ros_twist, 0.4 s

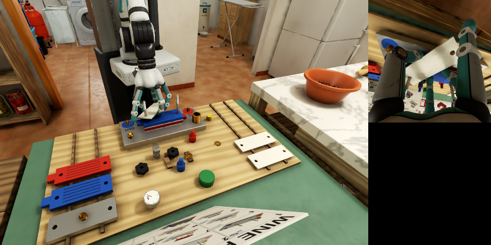R 463 -126 79, 24 -6 -97, 76 63 15, 56, tips 0 -36 146, 95 -31 143, 21 30 146, -21 30 146, -93 -30 143. Base. Camera 983 -384 481, -61 48 -63, 60 80 3

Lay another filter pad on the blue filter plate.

twist: {linear: {x: 0.000, y: 0.002, z: 0.017}, angular: {x: 0.08, y: 0.35, z: 0.00}}
gripper: {position: 0.042}
thumb: {thumb_x: 0.000, thumb_y: 0.000, thumb_z: 0.000}
index: {index_x: 0.000, index_y: 0.000, index_z: 0.000}
middle: {middle_x: 0.000, middle_y: 0.000, middle_z: 0.000}
ring: {ring_x: 0.000, ring_y: 0.000, ring_z: 0.000}
little: {little_x: 0.003, little_y: 0.001, little_z: 0.000}
cmd_vel: {linear: {x: 0.000, y: 0.000}, angular: {z: 0.000}}
